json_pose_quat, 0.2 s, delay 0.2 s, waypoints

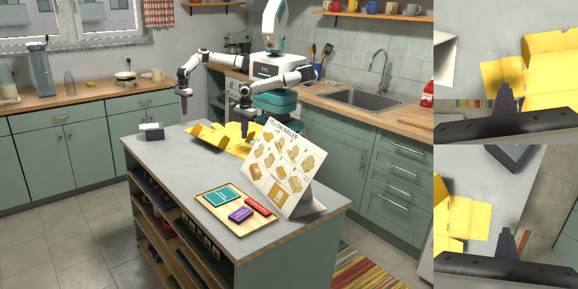R 506 -351 88, 0 0 -100, 6 -100 0, 0. L 475 172 89, 0 -1 -100, 5 -100 1, 0. Base. Camera 1634 1331 808, -58 -70 -43, -77 64 0
{"right": {"position": [0.506, -0.351, 0.088], "rotation": [0.002, -1.000, -0.030, 0.002], "gripper": 0.000}, "left": {"position": [0.475, 0.172, 0.089], "rotation": [0.003, 1.000, 0.027, 0.000], "gripper": 0.000}, "base": [0.000, 0.000, 0.000]}

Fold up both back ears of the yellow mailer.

{"right": {"position": [0.511, -0.376, 0.061], "rotation": [-0.001, -1.000, -0.030, 0.000]}, "left": {"position": [0.476, 0.197, 0.062], "rotation": [0.001, 1.000, 0.028, 0.001]}}
